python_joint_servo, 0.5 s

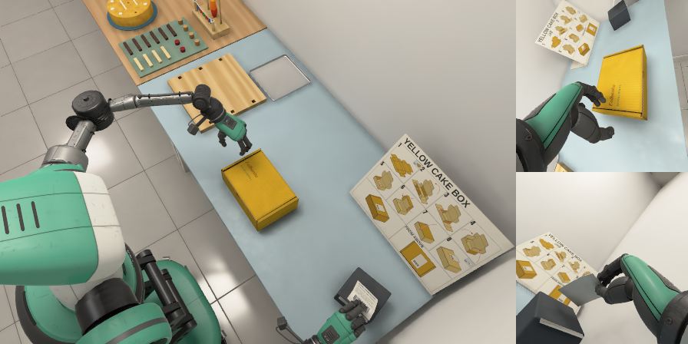R joints -6 36 19 108 -28 5 62, 568 -421 937, 91 -4 -42, 42 10 90, 0, tips 15 42 123, 23 53 125, 6 51 125, -10 42 56, -22 42 51. L joints 86 57 -74 92 97 -63 -26, 567 205 916, -2 4 -100, -55 83 4, 52, tips 15 -13 125, 23 -80 125, 6 -80 125, -10 -40 66, -22 -39 60. Torso joints 209. Base. Camera 263 -405 1965, 27 40 -88, 83 -56 -1
right.servo_j([-0.108, 0.625, 0.324, 1.891, -0.493, 0.095, 1.077])
right.gripper.move(0.000)
right.move_thumb(0.015, 0.042, 0.123)
right.move_index(0.023, 0.053, 0.125)
right.move_middle(0.006, 0.051, 0.125)
right.move_ring(-0.010, 0.042, 0.056)
right.move_little(-0.022, 0.042, 0.051)
left.servo_j([1.509, 0.996, -1.292, 1.606, 1.698, -1.106, -0.450])
left.gripper.move(0.052)
left.move_thumb(0.015, -0.013, 0.125)
left.move_index(0.023, -0.080, 0.125)
left.move_middle(0.006, -0.080, 0.125)
left.move_ring(-0.010, -0.040, 0.066)
left.move_little(-0.022, -0.039, 0.060)
torso.move(0.209)
base.move(0.000, 0.000, 0.000)

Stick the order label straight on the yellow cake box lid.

right.servo_j([0.001, 0.443, -0.011, 2.131, -0.670, -0.331, 0.936])
right.move_thumb(0.016, 0.053, 0.119)
right.move_index(0.022, 0.047, 0.123)
right.move_middle(0.005, 0.045, 0.122)
left.servo_j([1.508, 0.995, -1.292, 1.607, 1.696, -1.104, -0.449])
left.move_thumb(0.015, -0.014, 0.125)
left.move_middle(0.006, -0.081, 0.125)
left.move_little(-0.021, -0.039, 0.060)
